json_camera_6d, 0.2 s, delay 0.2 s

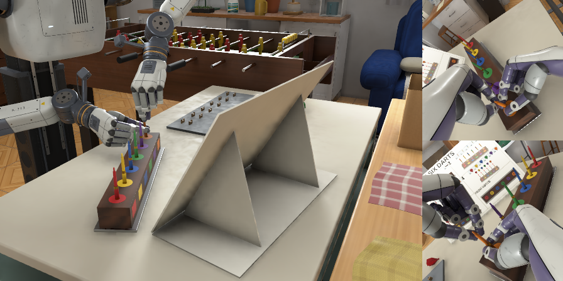R -170 -29 1018, 95 18 28, 19 39 -90, 0, tips 16 37 124, 17 53 125, 7 45 63, -10 43 56, -22 42 51. L -164 -62 1005, 2 92 40, 19 -39 90, 0, tips 12 -45 122, 17 -53 125, 6 -45 63, -10 -43 56, -22 -42 51. Base. Camera 448, 0 -92 -40
{"right": {"position": [-0.170, -0.029, 1.018], "rotation": [0.266, -0.903, -0.337, 0.189, 0.392, -0.900], "gripper": 0.000, "thumb": [0.016, 0.037, 0.124], "index": [0.017, 0.053, 0.125], "middle": [0.007, 0.045, 0.063], "ring": [-0.010, 0.043, 0.056], "little": [-0.022, 0.042, 0.051]}, "left": {"position": [-0.164, -0.062, 1.005], "rotation": [-0.981, -0.061, 0.186, 0.195, -0.395, 0.898], "gripper": 0.000, "thumb": [0.012, -0.045, 0.122], "index": [0.017, -0.053, 0.125], "middle": [0.006, -0.045, 0.063], "ring": [-0.010, -0.043, 0.056], "little": [-0.022, -0.042, 0.051]}, "base": [0.000, 0.000, 0.000]}

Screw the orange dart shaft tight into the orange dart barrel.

{"right": {"position": [-0.171, -0.029, 1.016], "rotation": [0.265, -0.903, -0.337, 0.187, 0.392, -0.901], "gripper": 0.001, "thumb": [0.017, 0.048, 0.120], "index": [0.018, 0.043, 0.122], "middle": [0.007, 0.045, 0.063], "ring": [-0.011, 0.042, 0.056], "little": [-0.022, 0.042, 0.051]}, "left": {"position": [-0.165, -0.062, 1.003], "rotation": [-0.882, -0.179, 0.436, 0.471, -0.353, 0.809], "gripper": 0.000, "thumb": [0.016, -0.051, 0.121], "index": [0.018, -0.045, 0.121], "middle": [0.006, -0.045, 0.063], "ring": [-0.010, -0.043, 0.055], "little": [-0.022, -0.042, 0.051]}, "base": [0.000, 0.000, 0.000]}
